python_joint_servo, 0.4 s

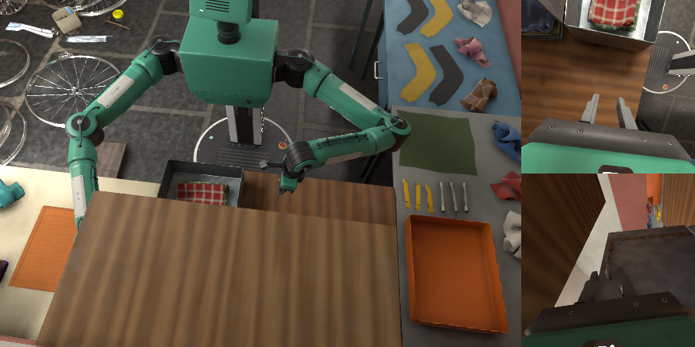R joints 91 28 -100 52 21 93 -2, 700 -110 299, -39 88 26, -19 20 -96, 36. L joints 84 58 -66 118 101 -96 -29, 498 240 183, 1 -22 -98, -100 0 0, 34. Torso joints 493. Base. Camera 1033 254 1277, -46 -7 -88, -14 99 -1
right.servo_j([1.584, 0.489, -1.752, 0.904, 0.374, 1.619, -0.034])
right.gripper.move(0.036)
left.servo_j([1.458, 1.009, -1.160, 2.051, 1.765, -1.684, -0.502])
left.gripper.move(0.034)
torso.move(0.493)
base.move(0.000, 0.000, 0.000)

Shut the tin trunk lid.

right.servo_j([1.588, 0.489, -1.745, 0.942, 0.371, 1.581, -0.039])
right.gripper.move(0.031)
